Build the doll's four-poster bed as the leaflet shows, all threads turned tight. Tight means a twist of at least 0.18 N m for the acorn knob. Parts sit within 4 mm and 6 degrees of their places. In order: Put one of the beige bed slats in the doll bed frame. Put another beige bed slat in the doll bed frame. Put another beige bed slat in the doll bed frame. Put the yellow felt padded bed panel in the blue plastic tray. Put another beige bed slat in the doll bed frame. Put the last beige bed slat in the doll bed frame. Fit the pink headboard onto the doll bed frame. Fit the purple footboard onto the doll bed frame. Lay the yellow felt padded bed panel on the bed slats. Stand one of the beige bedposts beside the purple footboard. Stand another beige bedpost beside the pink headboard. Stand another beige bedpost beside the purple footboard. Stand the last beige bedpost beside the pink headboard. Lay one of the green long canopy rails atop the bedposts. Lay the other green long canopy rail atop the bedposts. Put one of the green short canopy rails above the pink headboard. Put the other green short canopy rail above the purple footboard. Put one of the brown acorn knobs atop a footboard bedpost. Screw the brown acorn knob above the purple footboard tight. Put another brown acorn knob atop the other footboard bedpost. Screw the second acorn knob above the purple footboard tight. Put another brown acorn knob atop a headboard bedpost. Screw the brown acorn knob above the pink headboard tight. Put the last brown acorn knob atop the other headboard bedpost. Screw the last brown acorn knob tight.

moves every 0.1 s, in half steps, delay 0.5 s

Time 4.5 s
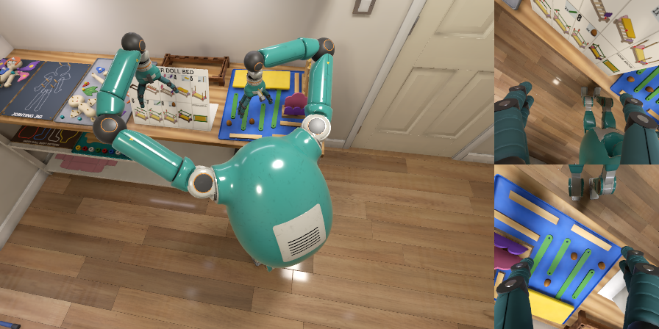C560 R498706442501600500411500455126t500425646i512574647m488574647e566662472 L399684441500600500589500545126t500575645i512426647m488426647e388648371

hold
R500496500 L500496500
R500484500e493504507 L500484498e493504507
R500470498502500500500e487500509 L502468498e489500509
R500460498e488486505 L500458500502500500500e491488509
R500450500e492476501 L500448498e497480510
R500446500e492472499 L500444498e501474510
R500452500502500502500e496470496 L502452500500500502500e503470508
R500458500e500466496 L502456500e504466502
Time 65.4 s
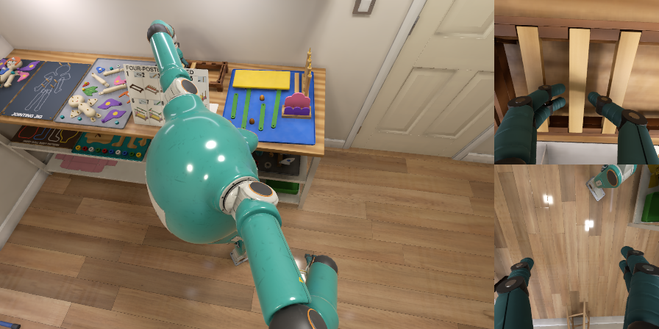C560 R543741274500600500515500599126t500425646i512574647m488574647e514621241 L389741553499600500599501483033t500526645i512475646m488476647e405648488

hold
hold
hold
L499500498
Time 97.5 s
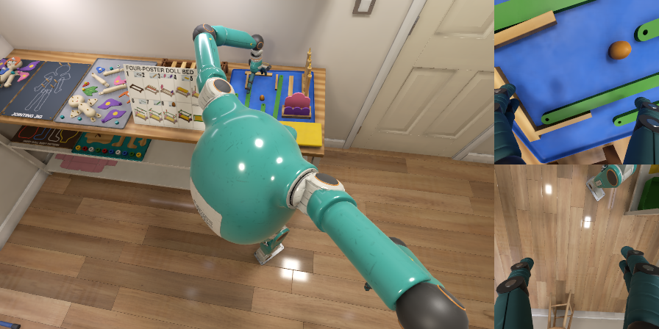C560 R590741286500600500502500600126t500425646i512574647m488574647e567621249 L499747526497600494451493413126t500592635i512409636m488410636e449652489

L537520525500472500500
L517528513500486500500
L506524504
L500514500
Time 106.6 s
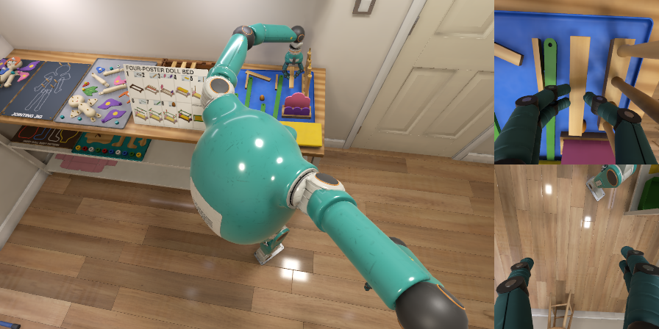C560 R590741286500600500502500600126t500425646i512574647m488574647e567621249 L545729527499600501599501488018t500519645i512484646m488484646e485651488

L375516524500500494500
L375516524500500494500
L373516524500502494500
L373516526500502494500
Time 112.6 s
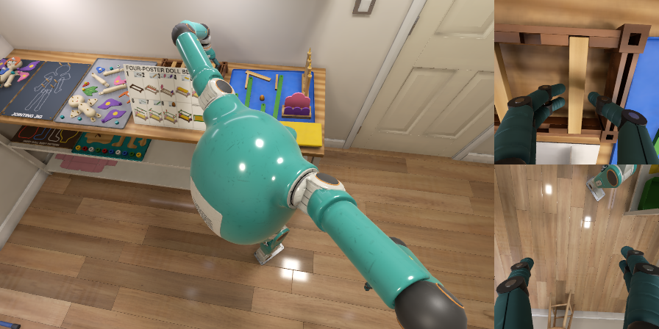C560 R590741286500600500502500600126t500425646i512574647m488574647e566621249 L434738548499600501599502485033t500526645i512475646m488475646e430644481

L615506501500442500500e555506523
L618510502500440500500e564510524
L615520501498440501500
L615520501498442501500
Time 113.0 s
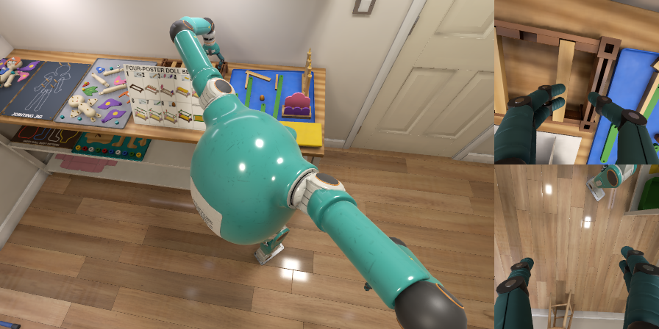C560 R590741286500600500502500600126t500425646i512574647m488574647e566621249 L446733548498600500600502506033t500526645i512475646m488475646e433644483

L615518501500442500500
L611520501500444500500
L598524501500448500500
L570528500500464500500
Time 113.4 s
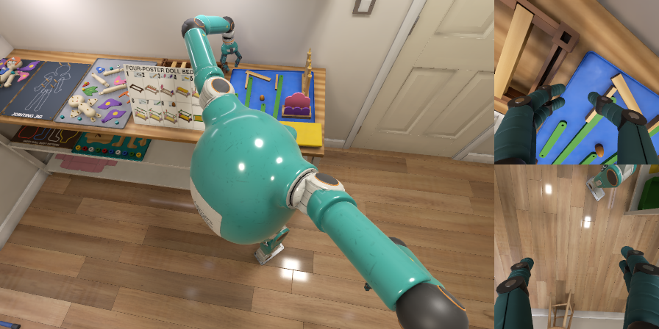C560 R590742286500600499502501600126t500425646i512574647m488574647e567621249 L471735549499600499588502547033t500526645i512475646m488475646e447646488

L539530501500480500500
L515518501500490500500
hold
hold
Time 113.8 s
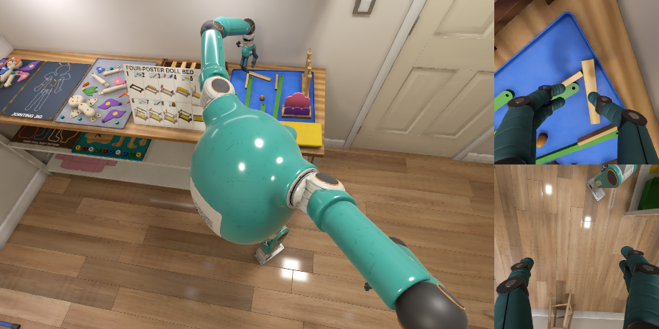C560 R590741286500600500502500600126t500425646i512574647m488574647e567621249 L495740549499600499561502579033t500526645i512475646m488475646e464652491

hold
hold
hold
hold
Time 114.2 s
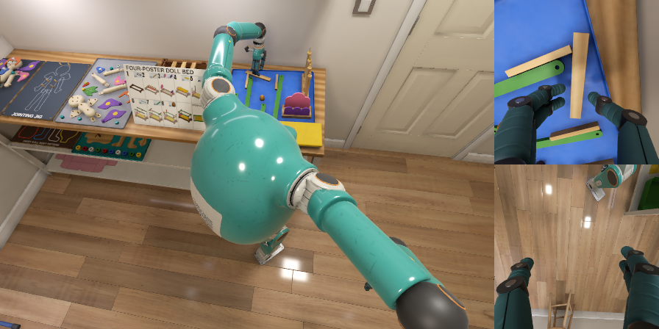C560 R590741286500600500502500600126t500425646i512574647m488574647e567621249 L503744549499600498549502587033t500526645i512475646m488475646e470656491

hold
L499518503m500501500
L499534503
L499538503
L499532503
L501520502
hold
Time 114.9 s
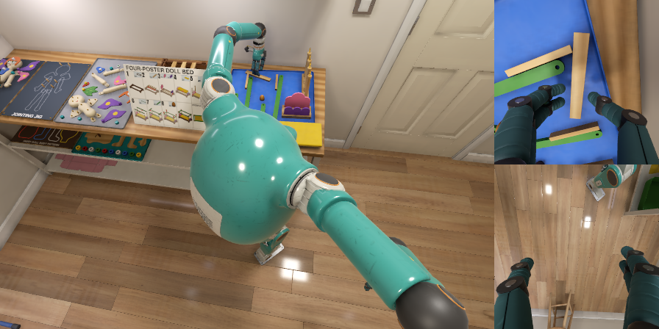C560 R590741286500600500502500600126t500425646i512574647m488574647e567621249 L503746549499600498549502587033t500526645i512475646m488475646e470657491

hold
Lt500501501
Lt500498501i500503500m500504500
Lt500497501i500504500
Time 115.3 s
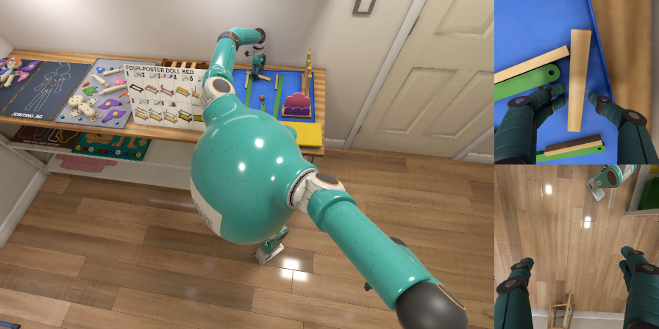C560 R590741286500600500502500600126t500425646i512574647m488574647e567621249 L503752550499600499549502587032t500525645i512475646m488476646e472662490

Lt500496500m500505500
Lt500495500i500504500m500505500
Lt500495500i500504500m500505500
Lm500505500
Lt500495500i500504501m500505500
Lt500499500i500504501m500500499
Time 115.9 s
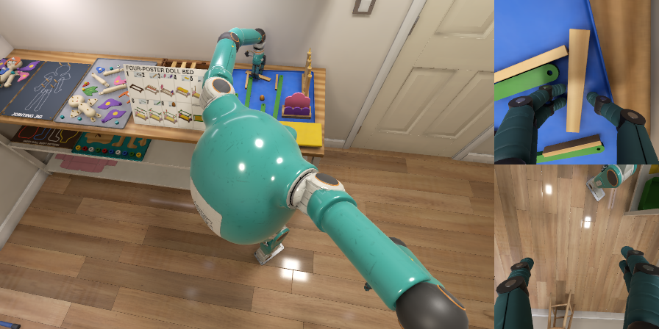C560 R590741286500600500502500600126t500425646i512574647m488574647e567621249 L503752550499600499549501587028t500523645i512478646m488479646e472662490

Li500504500m500499499
Lt500497499i500501499m500502499
Lt500487496i500507497m500509498
Lt500477491i500514494m500517495
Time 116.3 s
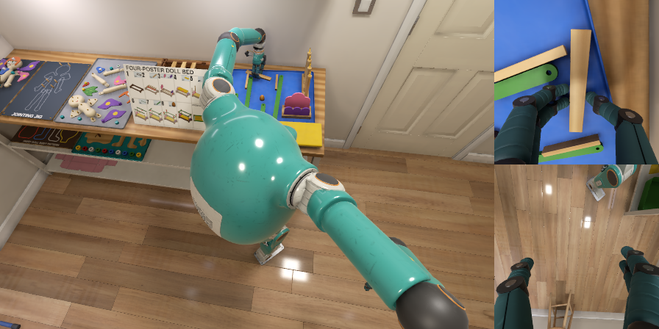C560 R590741286500600500502500600126t500425646i512574647m488574647e567621249 L503752551499600500549501587023t500522646i512482646m488483647e472662490

Lt500471486i500520492m500521492
Li500519492
Lt500473487
Lm500520491
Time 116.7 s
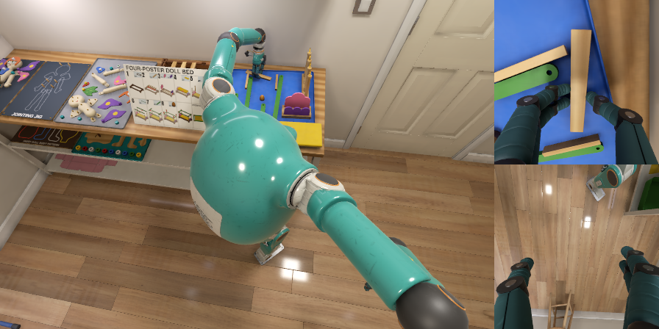C560 R590741286500600500502500600126t500425646i512574647m488574647e567621249 L503752550499600499549501587021t500522646i512484646m488484646e472662490

hold
hold
L490478497500504500500
L475454496499510498500
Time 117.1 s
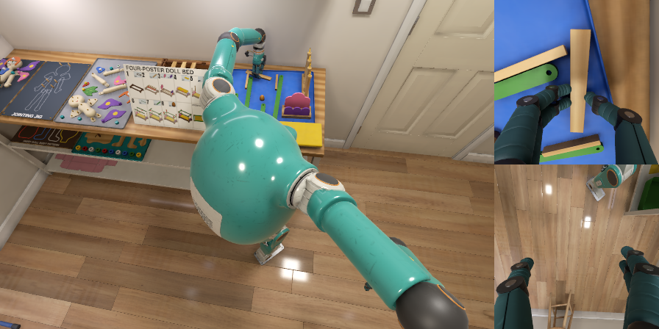C560 R590741286500600500502500600126t500425646i512574647m488574647e567621249 L503752550499600499549501587018t500520645i512485646m488485646e472662490

L449440499501522496500
L421446499501534496500
L396452499502542493500
L380460498503548490500
L372468499505552490500
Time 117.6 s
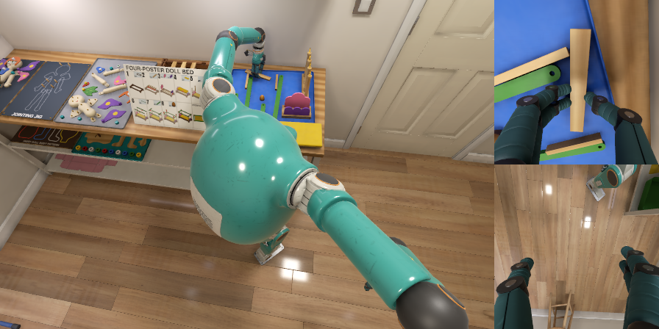C560 R590741286500600500502500600126t500425646i512574647m488574647e567621249 L499746550500600499554501584018t500520645i512485646m488485646e468658491

L370476500506554492500
L370486498506554492500
L370494498507554491500
L368498501509554490500
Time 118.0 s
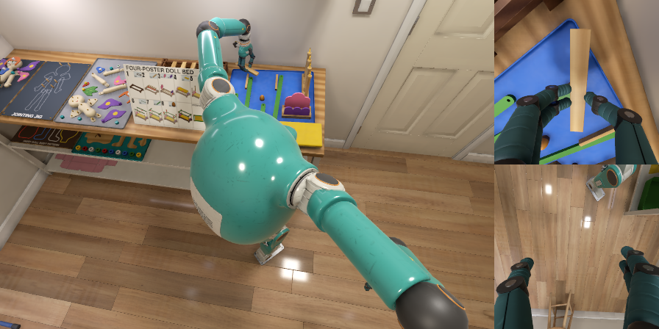C560 R590741286500600500502500600126t500425646i512574647m488574647e567621249 L480737550505600500575497566018t500520645i512485646m488485646e447648488

L370500500509554490500
L374502499510552492500
L383504500511548494500
L415512499509536495500
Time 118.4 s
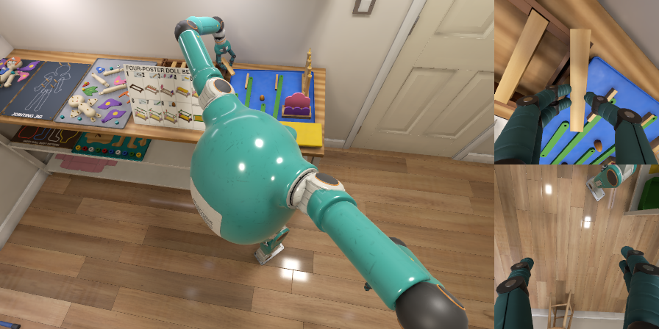C560 R590741286500600500502500600126t500425646i512574647m488574647e567621249 L448733549512599501596488527018t500520645i512485646m488485646e431644482

L449518499505524496500
L477514500504512499500
Lt500474488m500521490
hold
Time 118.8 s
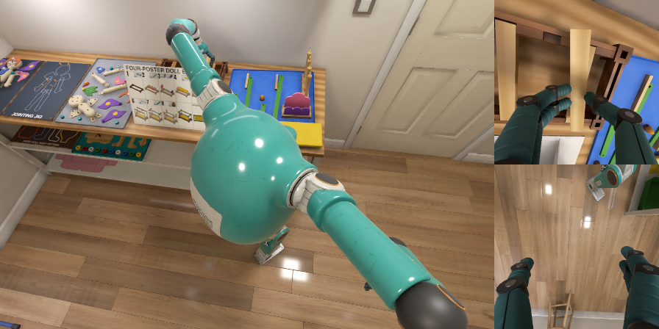C560 R590741286500600500502500600126t500425646i512574647m488574647e567621249 L424733549518598503598482493018t500520645i512485646m488485646e426647479

hold
hold
hold
L501502502498500501500
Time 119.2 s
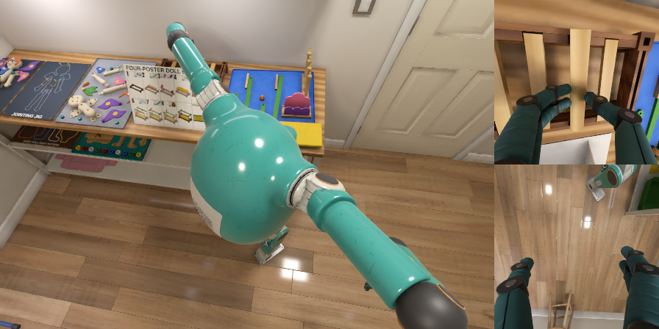C560 R590741286500600500502500600126t500425646i512574647m488574647e567621249 L417735549520598503596481482018t500520645i512485646m488485646e425651480

L501506502498502501500
L503510501498502501500
L500510500
L499510498
L499508496e506500504
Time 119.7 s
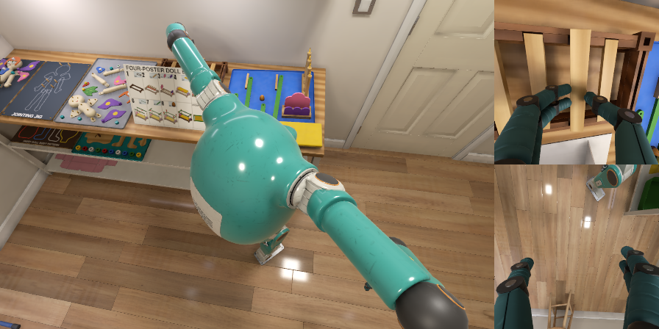C560 R590741286500600500502500600126t500425646i512574647m488574647e567621249 L417735549520598503597481482018t500520645i512485646m488485646e426652480

L501506497498500501500
L502506499494500500500
L497508499492500501500
L499506503492500501500
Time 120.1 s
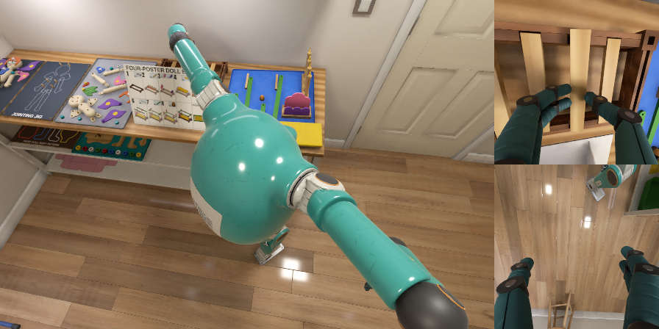C560 R590741286500600500502500600126t500425646i512574647m488574647e567621249 L417738549520598502596481482018t500520645i512485646m488485646e426654481

L499504503494500502500
L496502501
L496500501501500508500
L502506499502500518500
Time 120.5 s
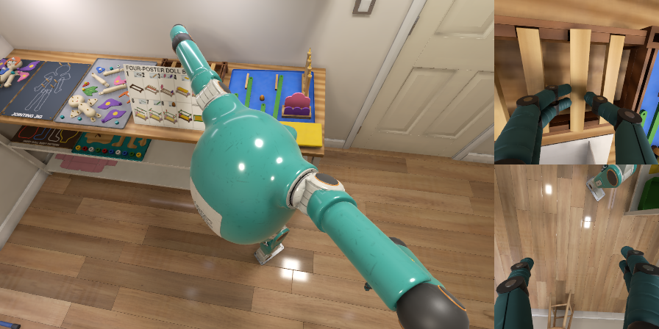C560 R590741286500600500502500600126t500425646i512574647m488574647e567621249 L417739548519598498596481482018t500520645i512485646m488485646e429658482

L506508498504500524500
L508510497505500526500
L506508500503500520500t500475489m500522489
L503502501501500510500
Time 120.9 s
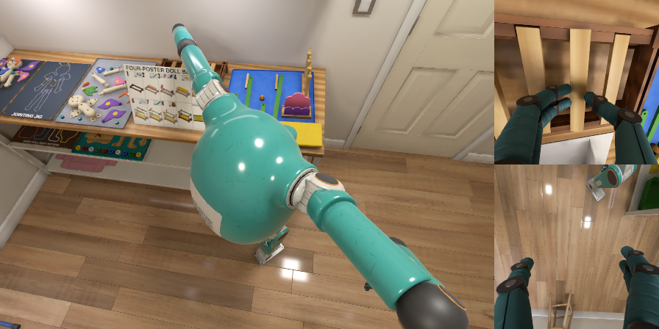C560 R590741286500600500502500600126t500425646i512574647m488574647e567621249 L417740549517599496597483483018t500520645i512485646m488485646e431662483

hold
L501502502
hold
L502502499t500487496i500510497m500511496
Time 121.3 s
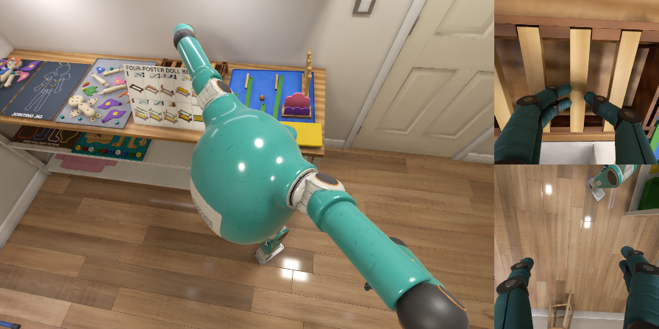C560 R590741286500600500502500600126t500425646i512574647m488574647e567621249 L418741549499600499598500483018t500520645i512485646m488485646e431651483

Lt500500499i500501500m500501500
Lt500501500i500499500m500499500
Lt500502500i500497500m500497500
Lt500503500i500496500m500496500
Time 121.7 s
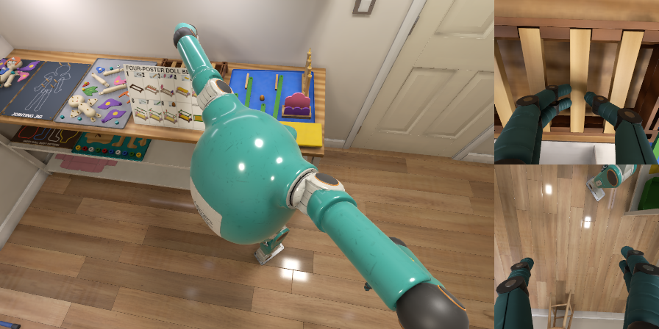C560 R590741286500600500502500600126t500425646i512574647m488574647e567621249 L418741549498600499598502483018t500520645i512485646m488486646e431651483

Lt500505500i500492500m500492500
Lt500505500m500492500
Lt500502500m500494500
hold
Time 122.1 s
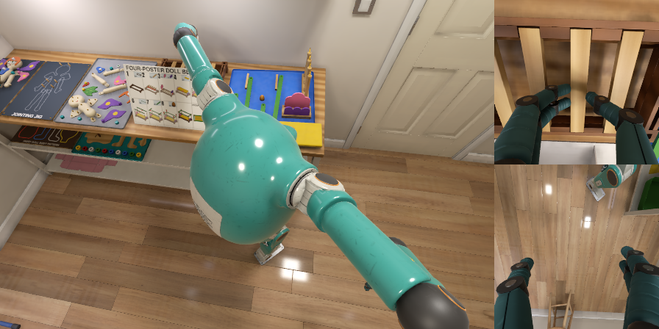C560 R590741286500600500502500600126t500425646i512574647m488574647e567621249 L418741549498600499598502483023t500523645i512482646m488483646e431651483

Lt500499500
hold
L502498499
L502496499
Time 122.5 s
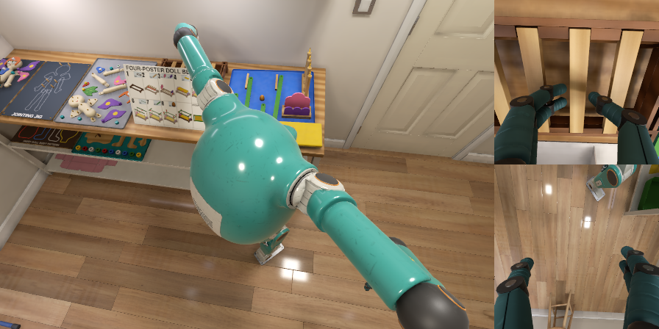C560 R590741286500600500502500600126t500425646i512574647m488574647e567621249 L418742549498600499598502483034t500527646i512476647m488476646e431651483

L503496501
L504484499
L506458498500502500500
L516436492500506500500
L538430482500512500500
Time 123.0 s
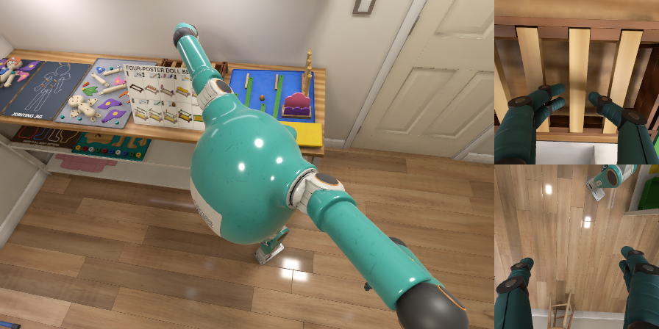C560 R590741286500600500502500600126t500425646i512574647m488574647e567621249 L418741549498600499598502483034t500526646i512475647m488475646e431650483

L565438468500520500500
L589454457500528500500
L601466451500534500500
L606474447500534500500
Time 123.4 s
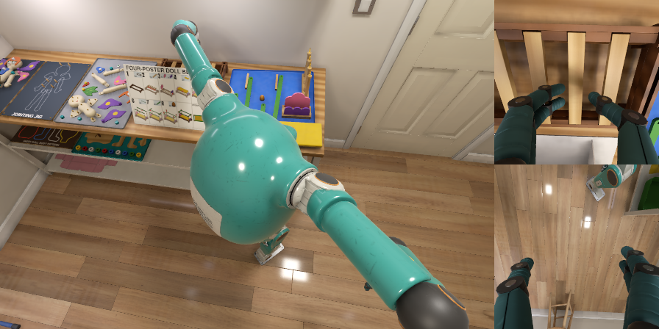C560 R590741286500600500502500600126t500425646i512574647m488574647e567621249 L420733548498600499598502481034t500526646i512475647m488475646e428644480

L608476446500534500500
L608478446500534500500
L609478448499534498500
L608478446499536498500
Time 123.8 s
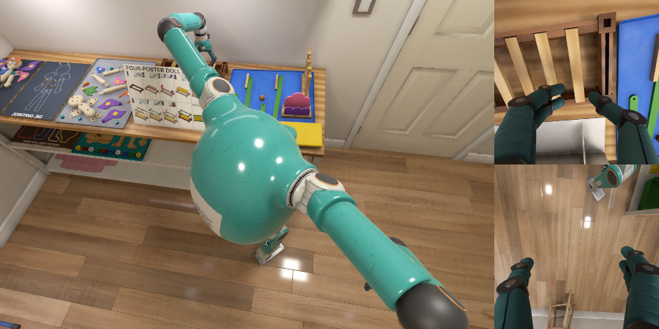C560 R590741286500600500502500600126t500425646i512574647m488574647e567621249 L438723540498600500593502462034t500526646i512475647m488475646e421635473

L608478446500536500500
L608478446500534500500
L607478449500534500500
L607478449502534499500
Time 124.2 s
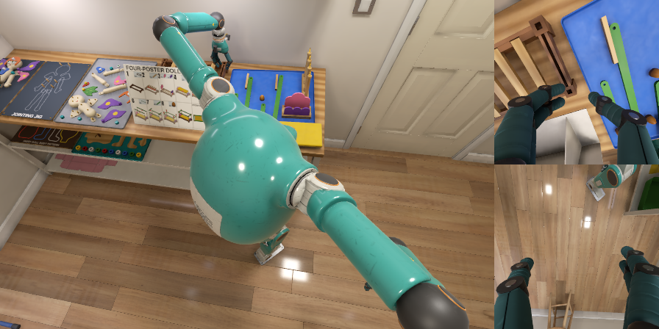C560 R590741286500600500502500600126t500425646i512574647m488574647e567621249 L464717527498600501578502437034t500526646i512475647m488475646e420633472

L608478446500534500500
Re498500501 L608478446500534500500e564500530
L607478449500534500500
L607476449502534499500
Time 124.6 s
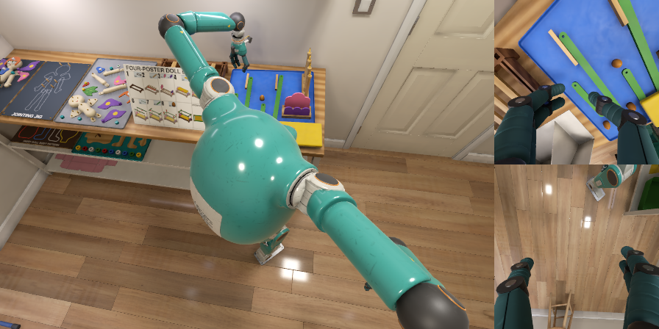C560 R590741286500600500502500600126t500425646i512574647m488574647e567621249 L485713517498600502561503421034t500526646i512475647m488475646e426634477

L606478447500534500500
L609478448500534500500
L609478448500534500500
L607480449502534499500e598496507
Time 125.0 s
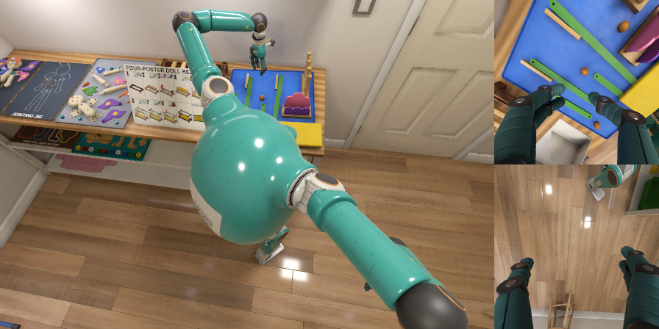C560 R590741286500600499502501600126t500425646i512574647m488574647e567622249 L509708506499600503539504408034t500526646i512475647m488475646e439635483

L599490452502532499500e594496500
L587506458500528500500e586504497
L567532467500522500500
L547560477500514500500
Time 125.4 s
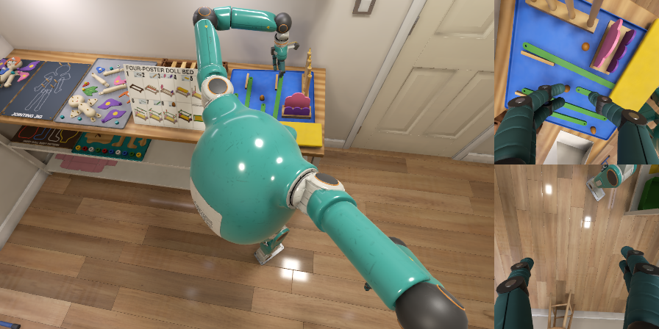C560 R590741286500600500502500600126t500425646i512574647m488574647e567621249 L533703494499600504514504401034t500526646i512475647m488475646e459636488

L528574488500508500500
L511570496
L502548499
L498520501
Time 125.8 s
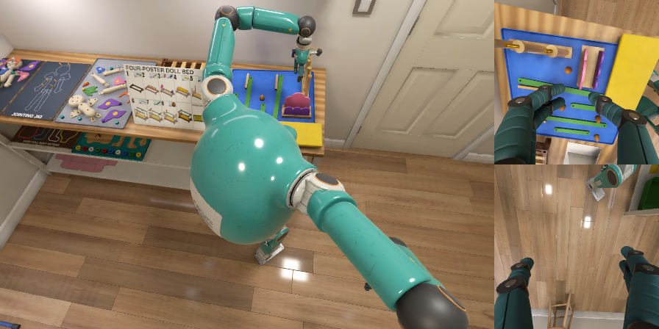C560 R590741286500600500502500600126t500425646i512574647m488574647e567622249 L552705485500600505493505400034t500526646i512475647m488475646e478636488

L499504498
hold
hold
hold
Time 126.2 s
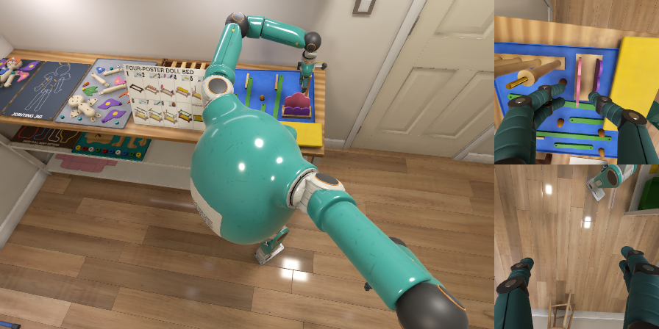C560 R590741286500600500502500600126t500425646i512574647m488574647e567622249 L556718484500600505489505401034t500526646i512475647m488475646e483643488

Lt500496500i500504500m500503500
Lt500495500i500505500m500504500
Lt500495500m500504500
Li500504500m500504500
Lt500494498i500505499m500504499
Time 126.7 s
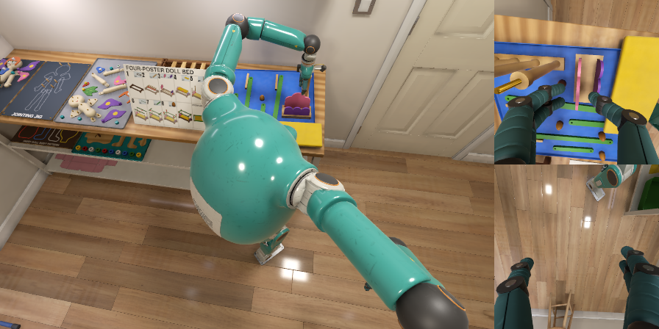C560 R590741286500600500502500600126t500425646i512574647m488574647e567622249 L556719483500600505490505401034t500526646i512475647m488475646e483644488

Lt500499500i500501500m500502500
Lt500493498i500505499m500504499
Lt500502501i500499501m500500501
hold
hold
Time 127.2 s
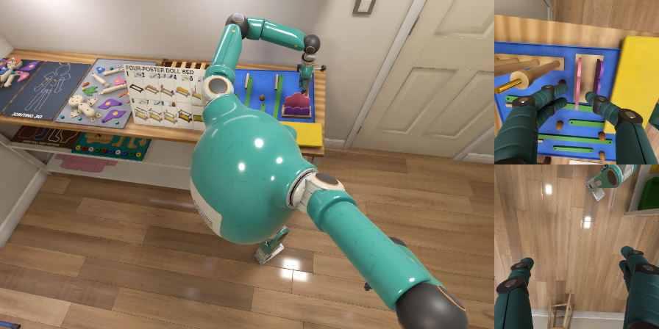C560 R590741286500600500502500600126t500425646i512574647m488574647e567622249 L555719483500600505490505401023t500520645i512481646m488480646e483644488

L500522500i500499500
L500546500
L502560499
L502558499
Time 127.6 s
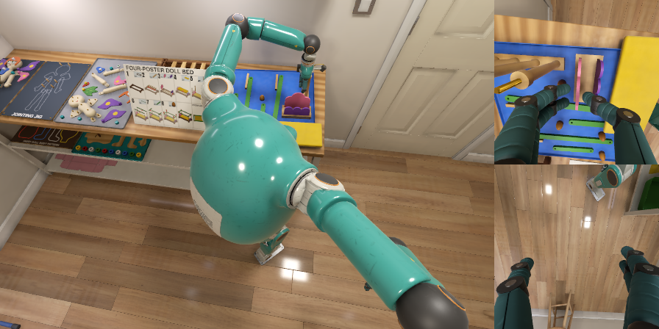C560 R590741286500600500502500600126t500425646i512574647m488574647e567622249 L555719483500600505490505401018t500517645i512483646m488482646e483644488

L502556499
L501548497499500498500
L500528500
hold
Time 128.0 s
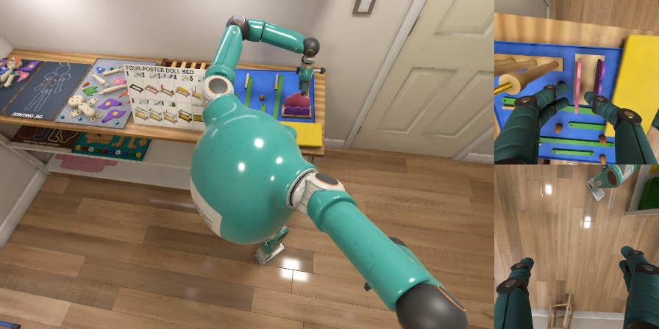C560 R590741286500600500502500600126t500425646i512574647m488574647e567622249 L556725483500600505489505401022t500520645i512481647m488481647e484648488

hold
hold
Lt500495500i500505500m500505500
hold
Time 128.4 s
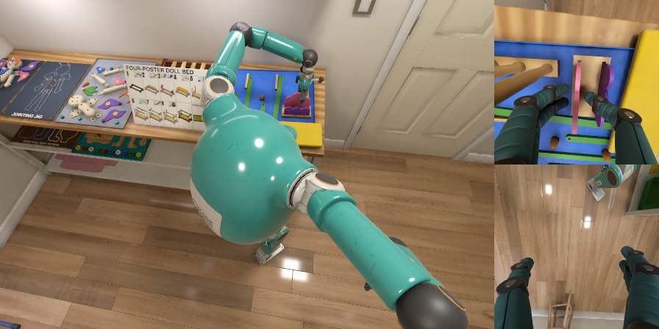C560 R590741286500600500502500600126t500425646i512574647m488574647e567622249 L556737483500600505490505401022t500520645i512481647m488481647e486653488

Lt500495500i500505500m500505500
Lt500495500i500505500m500506500
Lt500495500i500505500m500506500
Lt500495500i500505500m500506500
Lt500495500i500506500m500506500
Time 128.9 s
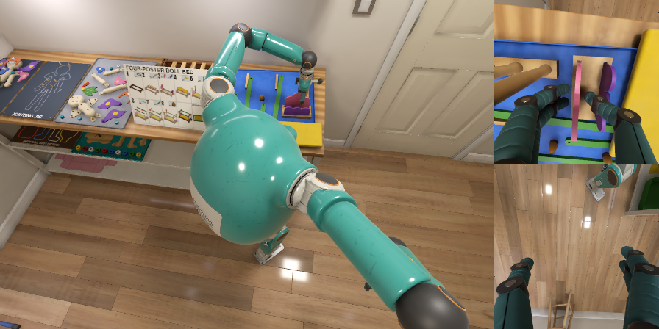C560 R590741286500600500502500600126t500425646i512574647m488574647e567622249 L556737483501600505490505401016t500517646i512484647m488484647e486653488

Lt500495500i500506500m500506500
Lt500496498i500504498m500504498
Lt500486492i500510494m500511494
Lt500477486i500517490m500518490
